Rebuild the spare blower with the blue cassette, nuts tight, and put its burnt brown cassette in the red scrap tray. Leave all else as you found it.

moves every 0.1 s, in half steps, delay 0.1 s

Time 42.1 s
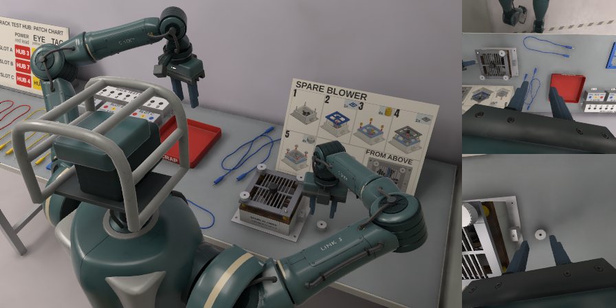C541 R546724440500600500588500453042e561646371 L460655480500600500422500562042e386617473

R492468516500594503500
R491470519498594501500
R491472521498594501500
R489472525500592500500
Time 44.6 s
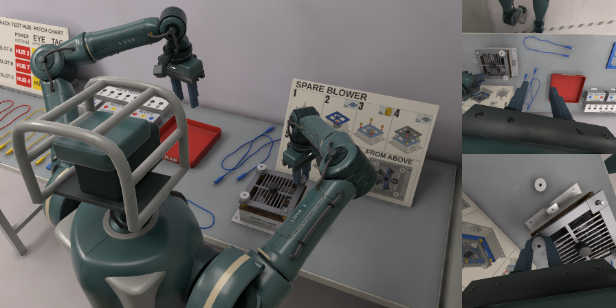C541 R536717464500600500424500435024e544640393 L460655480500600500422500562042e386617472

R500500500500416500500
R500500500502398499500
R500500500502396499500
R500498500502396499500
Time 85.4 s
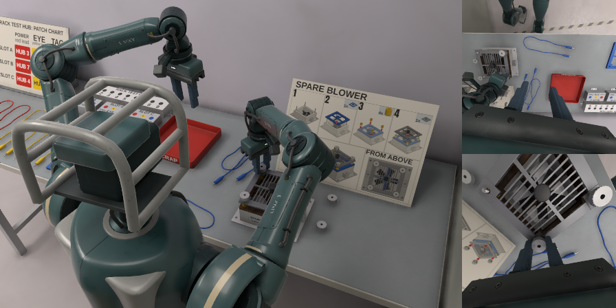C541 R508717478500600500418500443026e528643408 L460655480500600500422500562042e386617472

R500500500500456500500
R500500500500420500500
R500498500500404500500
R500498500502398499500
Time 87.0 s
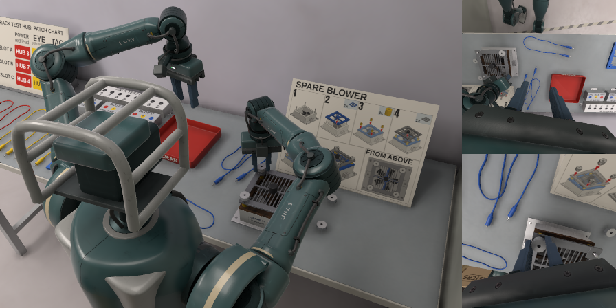C541 R508717478500600499598500521026e533654408 L460655480500600500422500562042e386617472

R502498499502398499500
R502498499502400499500
R502498499500398500500
R502498499502398499500
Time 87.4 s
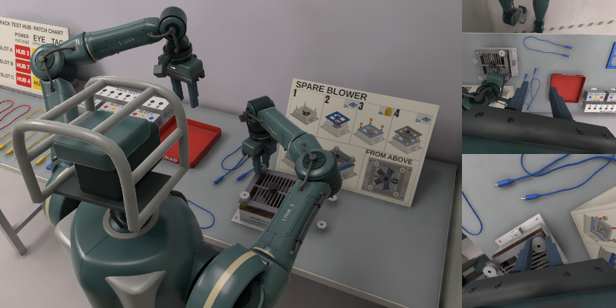C541 R508717478500600500563500578026e534655408 L460655480500600500422500562042e386617473

R500498500502400499500
R500498500502400499500
R500498500502398499500
R503498500502398499500
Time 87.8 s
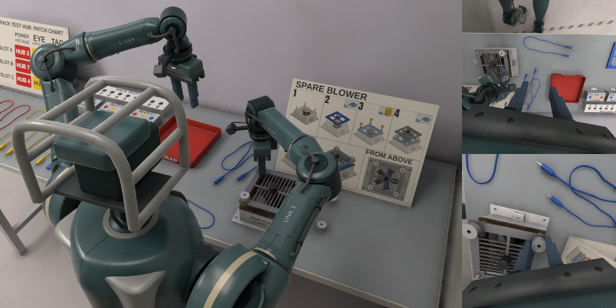C541 R508717478500600499481500598026e534657408 L460655480500600500422500562042e386617473

R501498502502398499500
R501498502502398499500
R501498502502400499500
R501498502503406500510e502496499
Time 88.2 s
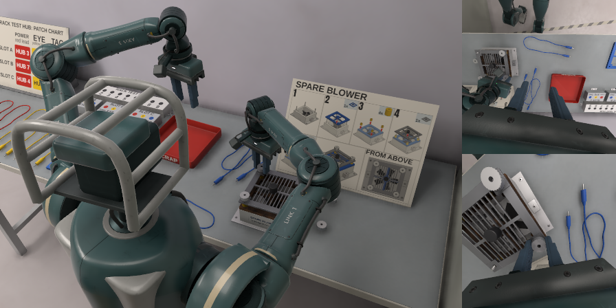C541 R508717478500600499417501556026e534659408 L460655480500600500422500562042e386617473

R501498502503438500500
R501498502502482499500
R501498502500536500500
R501498502500580500500
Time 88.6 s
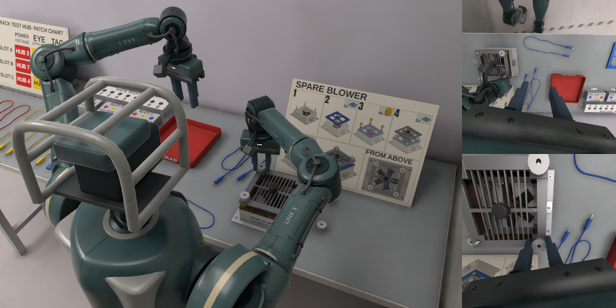C541 R508717478500600500404500527026e534658408 L460655480500600500422500562042e386617472

R501498502500600500500
R499502498500604500500
R499500498498602501500
R500500500498602501500
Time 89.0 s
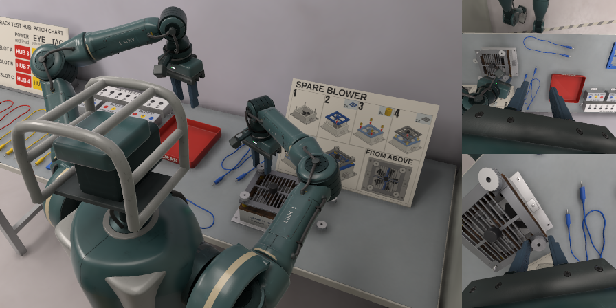C541 R508717478501600500448500585036e534657408 L460655480500600500422500562042e386617472

R500500500500602500500
R500500500500600500500
R500500500501600502500
R498500501501602502500
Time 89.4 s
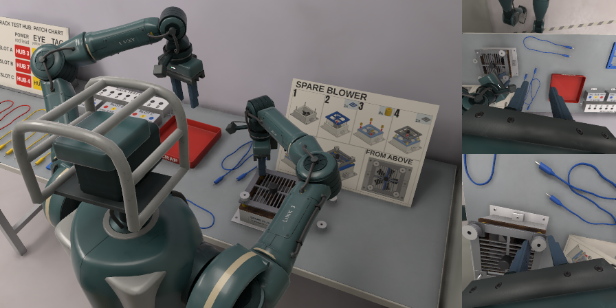C541 R508717478500600500522500597036e534656408 L460655480500600500422500562042e386617472

R500500500498602501500
R500500500498600501500
R500500500498600501500e496484498
R499500498498600501500
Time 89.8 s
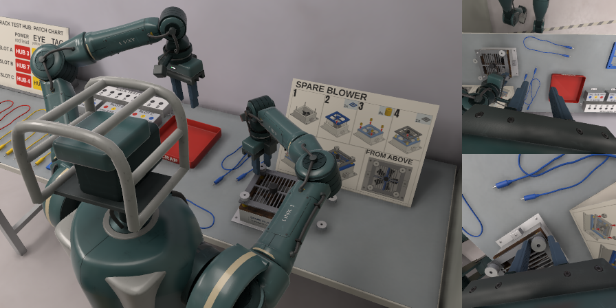C541 R508717478500600500584500554036e533654408 L460655480500600500422500562042e386617472

R499500498500602500500
R500500500500602500500
R501500502498602501500
R500500500498600501500
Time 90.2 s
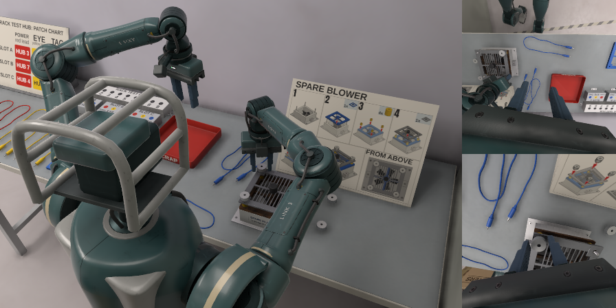C541 R508717478500600500598500479036e533651408 L460655480500600500422500562042e386617472

R499500498500600500500
R500500500500600500500
R500500500498602501500
R500500500498602501500
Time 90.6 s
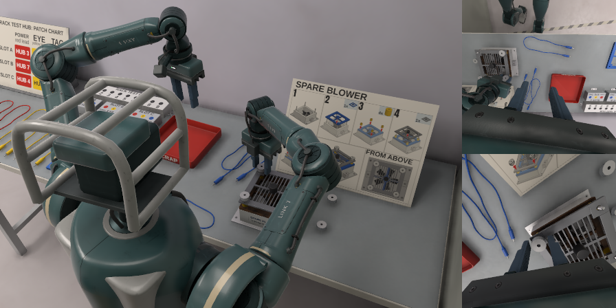C541 R508717478500600500556500417036e532649408 L460655480500600500422500562042e386617472

R500500500498602501500
R500500500500600500500
R500500500500600500500
R500500500498602501500
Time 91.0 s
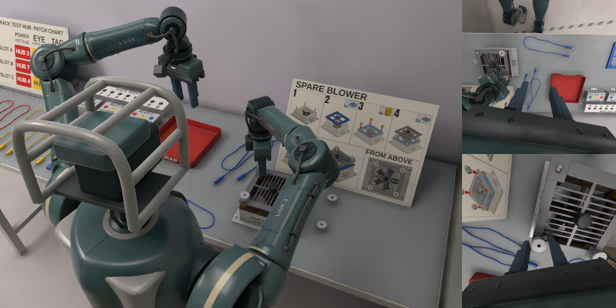C541 R508717478500600500482501402036e530647408 L460655480500600500422500562042e386617472

R500500500498602501500
R500500500498594501484
R500500500500560500500
R500500500500526500500
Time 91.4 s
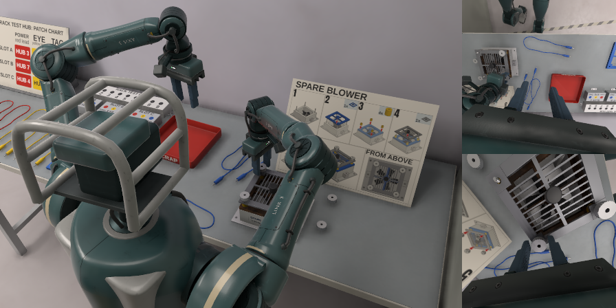C541 R508717478500600500422500438032e529644408 L460655480500600500422500562042e386617472

hold
hold
R500500500500500500492
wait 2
R500500500500456500500e500500500
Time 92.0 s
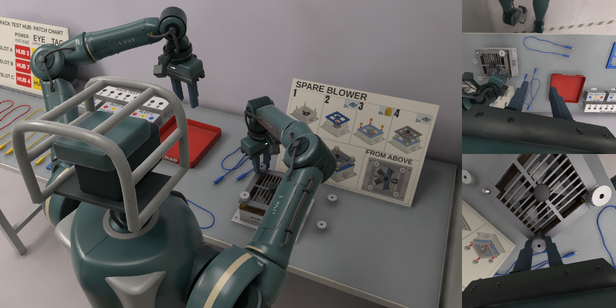C541 R508717478500600500418500443026e529644408 L460655480500600500422500562042e386617472

R500500500500412500500
R500500500502400499500
R500500500502400499500
R500500500502400499500
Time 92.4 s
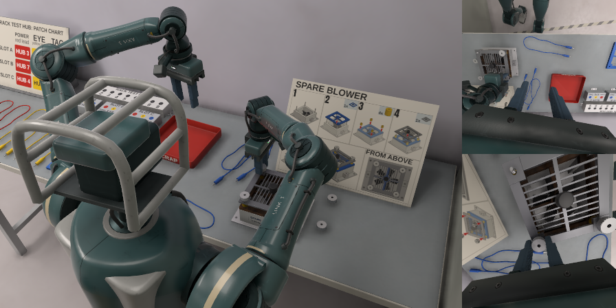C541 R508717478500600500466500406026e530646408 L460655480500600500422500562042e386617472

R500500500502398499500
R500500500502398499500
R500500500502398499500
R500500500503398500500
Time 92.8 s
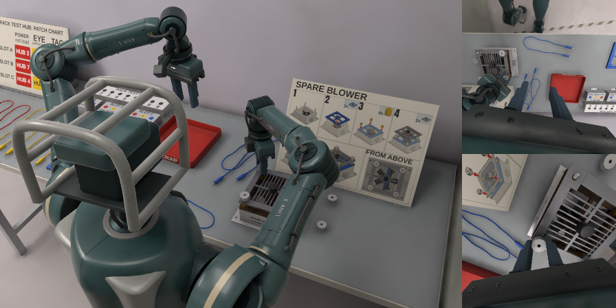C541 R508717478500600499542499409026e531650408 L460655480500600500422500562042e386617473

R500500500503398500500
R500500500503400500500
R500500500503400500500
R500500500500398500500
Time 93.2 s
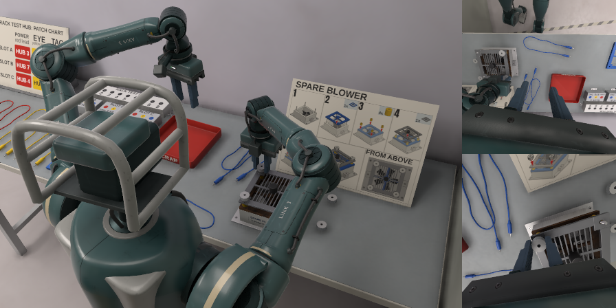C541 R508717478500600500589500455026e532652408 L460655480500600500422500562042e386617472

R500500500500398500500
R500498500502400499500
R500498500502398499500e502502499
R500498500500398500500
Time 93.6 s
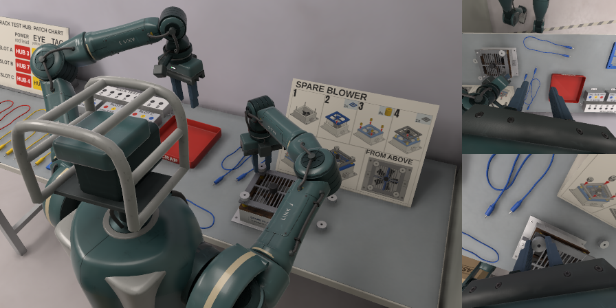C541 R508717478500600500592500539026e533654408 L460655480500600500422500562042e386617472

R500498500500398500500
R500498500502398499500
R500498500502398499500
R500498500502400499500
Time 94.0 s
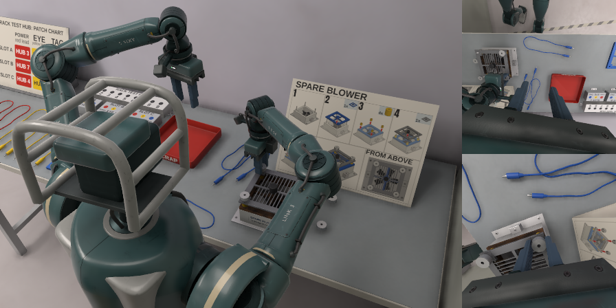C541 R508717478500600500538500593026e534656408 L460655480500600500422500562042e386617472

R500498500502400499500
R500498500502400499500
R500498500502398499500
R500498500502398499500
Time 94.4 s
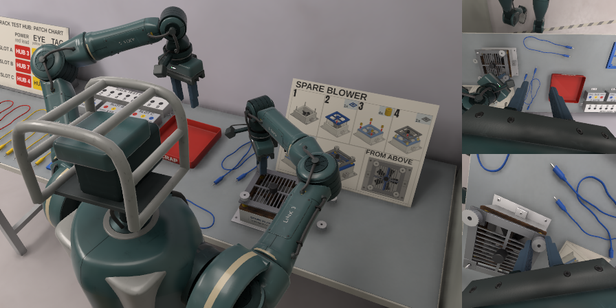C541 R508717478501600500463501593026e534658408 L460655480500600500422500562042e386617472

R500498500501398502500
R500498500501398502500e503502498
R501498502502406499510
R501498502502438499500
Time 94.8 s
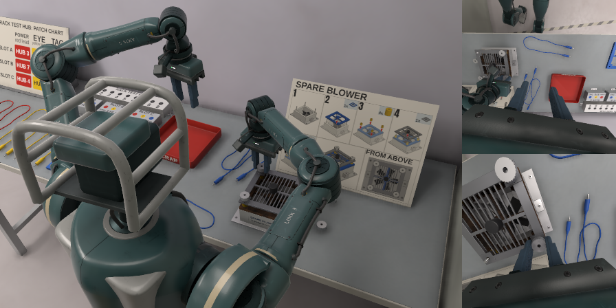C541 R508717478500600500408500540027e534658408 L460655480500600500422500562042e386617472

R500500500500480500500
R499502498500536500500
R499502498498580501500
R500500500500598503500
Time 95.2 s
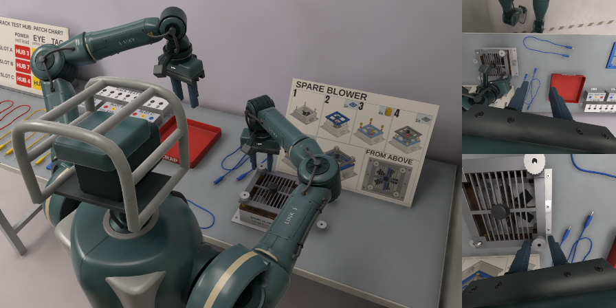C541 R508717478501600500409501542036e534658408 L460655480500600500422500562042e386617472

R500500500500602500500
R500500500500602500500
R500500500498600501500
R500500500498602501500e497490500
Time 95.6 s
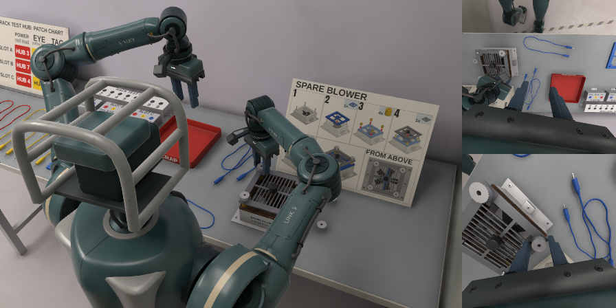C541 R508717478500600500456500590036e534658408 L460655480500600500422500562042e386617472

R500500500500602500500
R500500500500602500500
R500500500498600501500
R500500500498600501500
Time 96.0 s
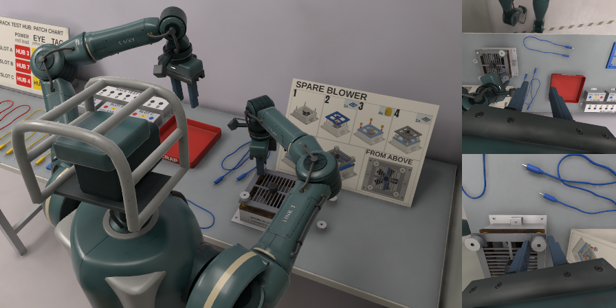C541 R508717478500600500541500591036e534656408 L460655480500600500422500562042e386617472

R500500500500602500500
R500500500500602500500
R500500500500600500500e496482498
R500500500500600500500
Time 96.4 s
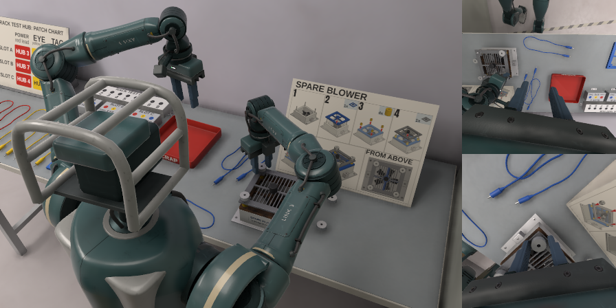C541 R508717478500600500593500537036e533653408 L460655480500600500422500562042e386617472

R499500498498602501500
R500500500500602503500
R501500502500600500500
R500500500500600500500
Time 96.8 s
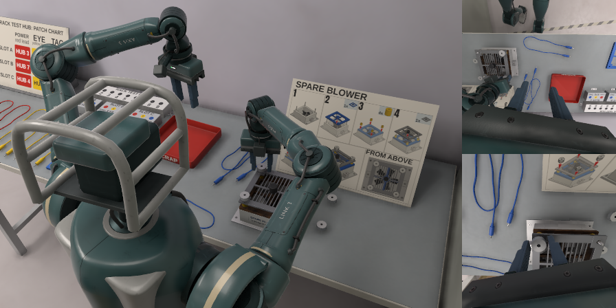C541 R508717478499600500592501461036e532651408 L460655480500600500422500562042e386617473

R498500501498602501500
R500500500498602501500
R500500500498600501500
R499500498500600500500
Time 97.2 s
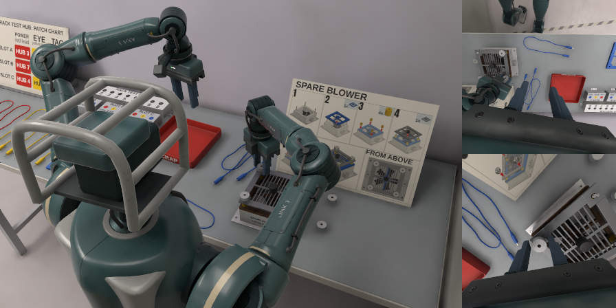C541 R508717478500600500539500408036e531649408 L460655480500600500422500562042e386617473

R500500500500602500500
R500500500498602501500
R502500499498602501500
R500500500500602500500
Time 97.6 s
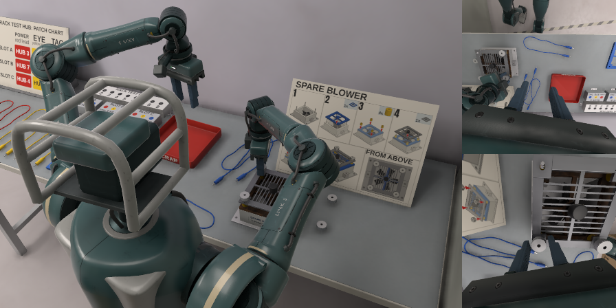C541 R508717478500600500463500407036e530646408 L460655480500600500422500562042e386617472

R500500500500594500484
R500500500498560501500
R500498500498526501500
hold
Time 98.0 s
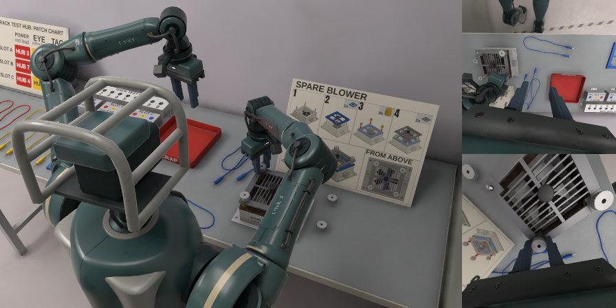C541 R508717478500600500419500442025e529644408 L460655480500600500422500562042e386617472

hold
R500500500500500500494
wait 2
R500500500500456500500
R500500500500414500500
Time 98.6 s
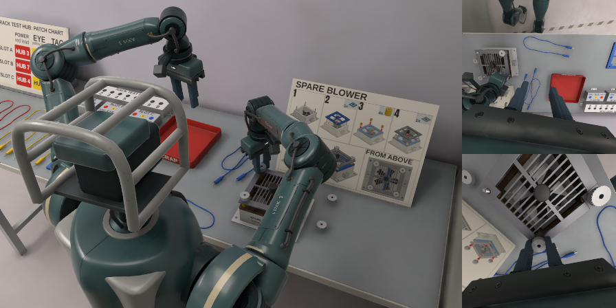C541 R508717478500600500421500439025e529645408 L460655480500600500422500562042e386617472

R500498500502400499500
R500498500502398499500
R500498500502398499500e504506499
R500498500502400499500
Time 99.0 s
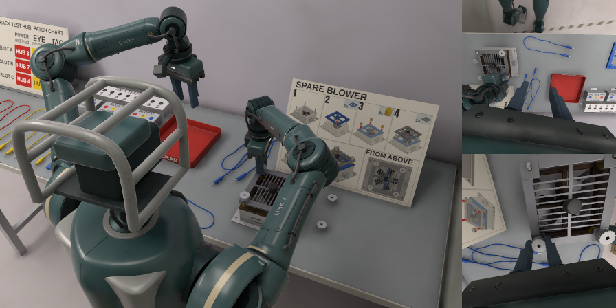C541 R508717478500600500485500401025e531648408 L460655480500600500422500562042e386617472

R500498500502400499500
R500498500503400500500
R500498500503398500500
R500498500503398500500
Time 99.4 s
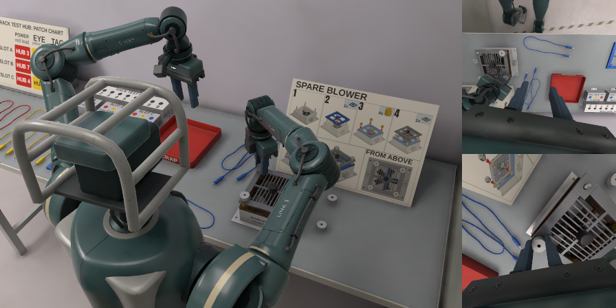C541 R508717478500600500558500418025e532650408 L460655480500600500422500562042e386617472

R500498500503398500500
R500498500503398500500
R500498500502398499500
R500498500502400499500
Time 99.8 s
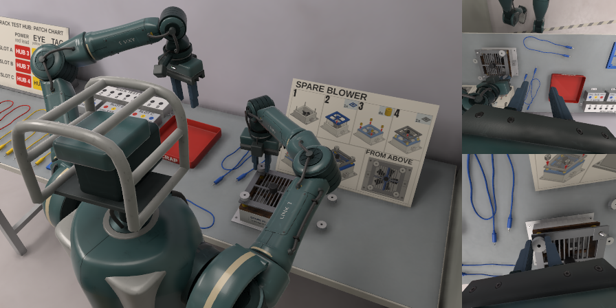C541 R508717478500600500599500483025e533653408 L460655480500600500422500562042e386617472

R500498500503400500500
R500498500502398499500
R500498500502398499500
R500498500502400499500e502500499
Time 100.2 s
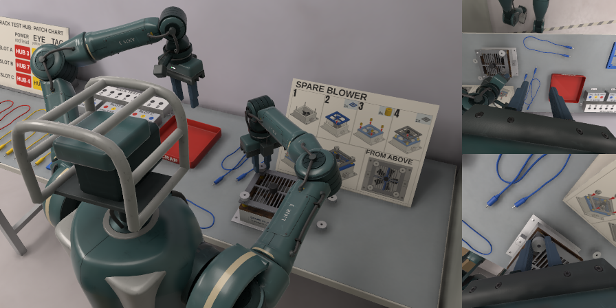C541 R508717478500600500582500557025e534655408 L460655480500600500422500562042e386617472

R500498500502400499500
R500498500502398499500
R500498500502398499500
R500498500502398499500
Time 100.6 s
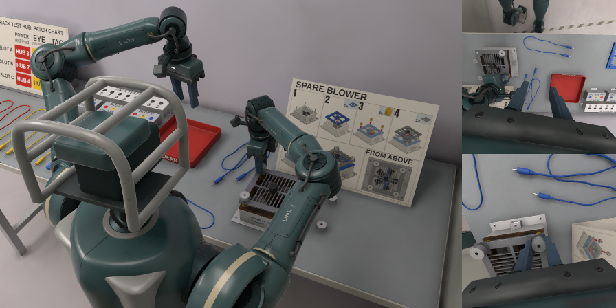C541 R508717478500600499519501598025e534656408 L460655480500600500422500562042e386617473

R500498500502398499500
R501498502502400499500
R501498502503400500500
R501498502503398500500
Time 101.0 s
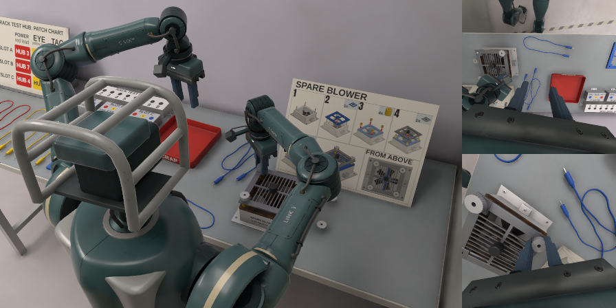C541 R508717478500600499445501584025e534658408 L460655480500600500422500562042e386617472

R501498502502398499500
R501498502502406499511
R501498502503438500500
R500500500500480500500
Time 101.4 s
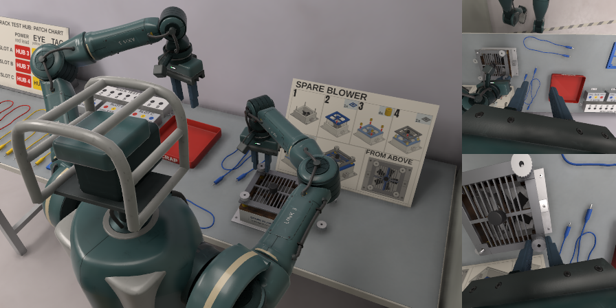C541 R508716478500600500404500527035e534659408 L460655480500600500422500562042e386617473

R499500498500536500500
R499500498500580500500
R500500500500598500500e499488498
R500500500498602501500
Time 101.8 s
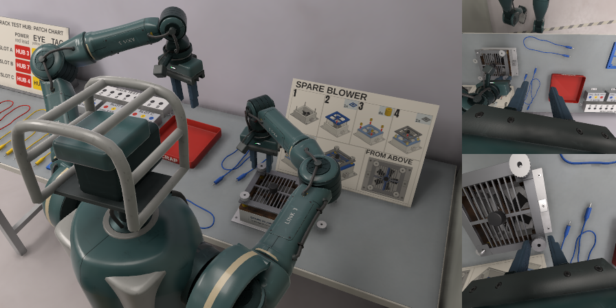C541 R508716478500600500419500559036e534658408 L460655480500600500422500562042e386617473

R500500500498602501500
R500502500498602501500
R500500500500600500500
R500500500500600500500
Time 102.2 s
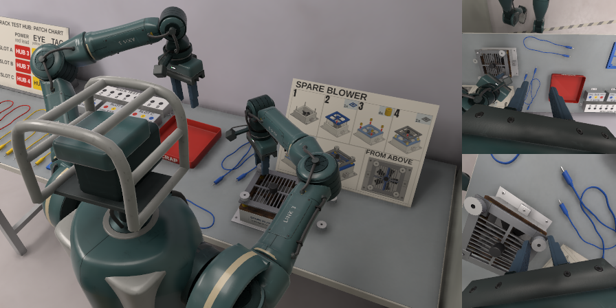C541 R508716478500600499484501599036e534657408 L460655480500600500422500562042e386617473

R500500500500602500500
R500500500500602500500
R500500500500600503500
R500500500500600503500
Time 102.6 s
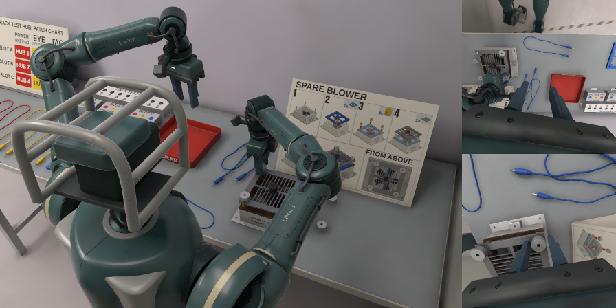C541 R508716478500600500557500582036e534655408 L460655480500600500422500562042e386617473

R500500500500602500500e496484501
R499500498500602500500
R500500500498600501500
R500500500498602501500
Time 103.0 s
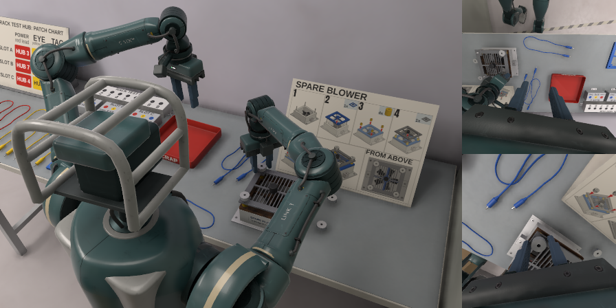C541 R508716478500600500598500518036e533653408 L460655480500600500422500562042e386617473

R500500500500600500500
R500500500500600500500
R500500500498602501500
R500500500498602501500
